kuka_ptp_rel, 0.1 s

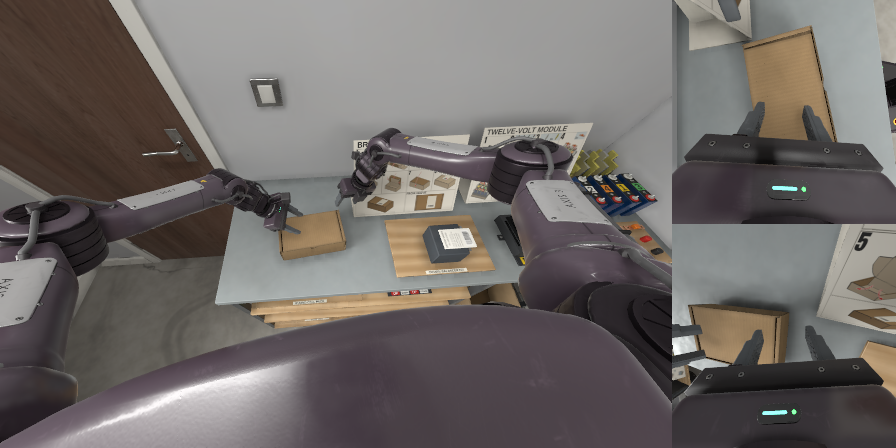R joints 73 35 -96 71 -53 -1 117, 596 -155 140, 18 27 -95, 14 -96 -25, 60. L joints 75 25 -109 68 -37 20 29, 552 28 126, 0 -55 -83, -94 27 -18, 54. Torso joints 883. Base. Head -12 58. Camera 124 -15 779, 51 -11 -85, -21 -98 0

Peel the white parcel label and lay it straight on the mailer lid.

R: PTP_REL {A1 1.39, A2 4.70, A3 -1.14, A4 5.13, A5 -0.54, A6 -0.15, A7 -6.47}
R: GRIP(39.8)
L: PTP_REL {A1 -0.13, A2 -0.83, A3 -0.90, A4 -3.06, A5 1.47, A6 2.82, A7 -3.89}
L: GRIP(13.8)
